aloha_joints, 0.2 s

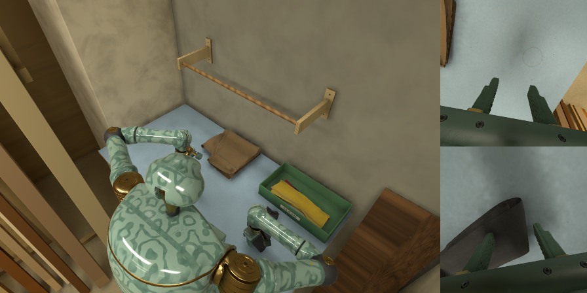R joints 66 39 -90 124 91 -107 43, 347 -137 26, 6 -2 -100, -97 24 -6, 65. L joints 96 71 -92 128 122 -107 2, 371 301 171, 0 1 -100, -100 0 0, 49. Torso joints 351. Base. Camera -163 -378 1158, 54 46 -70, 63 -78 -2
[1.680, 1.233, -1.611, 2.236, 2.135, -1.873, 0.028, 0.45, 1.159, 0.687, -1.564, 2.161, 1.595, -1.873, 0.754, 0.59, 0.351, 0.000, 0.000, 0.000]

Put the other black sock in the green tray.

[1.680, 1.233, -1.611, 2.236, 2.135, -1.873, 0.028, 0.45, 1.130, 0.688, -1.567, 2.144, 1.553, -1.850, 0.730, 0.59, 0.351, 0.000, 0.000, 0.000]
